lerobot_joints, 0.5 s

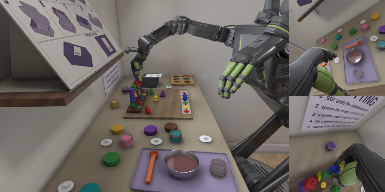R joints 110 26 -122 72 79 -86 112, 612 -273 147, 1 1 -100, 37 -93 -1, 8, tips 15 31 125, 15 63 126, 6 45 65, -10 41 58, -21 41 53. L joints 36 86 -4 118 84 -87 28, 397 400 273, 0 0 -100, -100 0 0, 96, tips 15 12 123, 21 -106 124, 4 -106 125, -13 -107 122, -28 -104 102. Torso joints 349. Base. Camera 714 834 458, -12 -92 -37, -99 15 -6
{"right_j1.pos": 109.6, "right_j2.pos": 26.3, "right_j3.pos": -122.3, "right_j4.pos": 72.2, "right_j5.pos": 79.4, "right_j6.pos": -85.8, "right_j7.pos": 112.3, "right_grip.pos": 8, "right_thumb_x.pos": 15.1, "right_thumb_y.pos": 31.2, "right_thumb_z.pos": 124.5, "right_index_x.pos": 15.2, "right_index_y.pos": 62.9, "right_index_z.pos": 125.6, "right_middle_x.pos": 6.3, "right_middle_y.pos": 44.7, "right_middle_z.pos": 64.8, "right_ring_x.pos": -9.8, "right_ring_y.pos": 41.4, "right_ring_z.pos": 58.0, "right_little_x.pos": -21.4, "right_little_y.pos": 41.0, "right_little_z.pos": 52.6, "left_j1.pos": 36.5, "left_j2.pos": 86.2, "left_j3.pos": -4.4, "left_j4.pos": 118.1, "left_j5.pos": 84.4, "left_j6.pos": -87.5, "left_j7.pos": 28.4, "left_grip.pos": 100, "left_thumb_x.pos": 15.0, "left_thumb_y.pos": 12.0, "left_thumb_z.pos": 123.1, "left_index_x.pos": 21.1, "left_index_y.pos": -105.6, "left_index_z.pos": 124.2, "left_middle_x.pos": 4.0, "left_middle_y.pos": -106.2, "left_middle_z.pos": 125.3, "left_ring_x.pos": -12.5, "left_ring_y.pos": -106.9, "left_ring_z.pos": 121.5, "left_little_x.pos": -28.1, "left_little_y.pos": -104.4, "left_little_z.pos": 102.2, "t1.pos": 349.0, "forward.pos": 0.0, "left.pos": 0.0, "turn_left.pos": 0.0}

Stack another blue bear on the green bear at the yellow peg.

{"right_j1.pos": 108.5, "right_j2.pos": 25.2, "right_j3.pos": -123.1, "right_j4.pos": 72.8, "right_j5.pos": 77.6, "right_j6.pos": -86.2, "right_j7.pos": 114.2, "right_grip.pos": 0, "right_thumb_x.pos": 15.4, "right_thumb_y.pos": 38.9, "right_thumb_z.pos": 122.7, "right_index_x.pos": 16.7, "right_index_y.pos": 55.5, "right_index_z.pos": 123.8, "right_middle_x.pos": 6.2, "right_middle_y.pos": 44.8, "right_middle_z.pos": 64.8, "right_ring_x.pos": -10.0, "right_ring_y.pos": 41.0, "right_ring_z.pos": 58.1, "right_little_x.pos": -20.7, "right_little_y.pos": 40.2, "right_little_z.pos": 53.3, "left_j1.pos": 36.4, "left_j2.pos": 86.3, "left_j3.pos": -4.4, "left_j4.pos": 118.2, "left_j5.pos": 84.4, "left_j6.pos": -87.4, "left_j7.pos": 28.4, "left_grip.pos": 100, "left_thumb_x.pos": 15.0, "left_thumb_y.pos": 12.0, "left_thumb_z.pos": 123.1, "left_index_x.pos": 21.1, "left_index_y.pos": -105.6, "left_index_z.pos": 124.2, "left_middle_x.pos": 4.0, "left_middle_y.pos": -106.2, "left_middle_z.pos": 125.3, "left_ring_x.pos": -12.6, "left_ring_y.pos": -106.9, "left_ring_z.pos": 121.5, "left_little_x.pos": -28.1, "left_little_y.pos": -104.4, "left_little_z.pos": 102.2, "t1.pos": 349.0, "forward.pos": -0.1, "left.pos": -0.1, "turn_left.pos": 0.0}
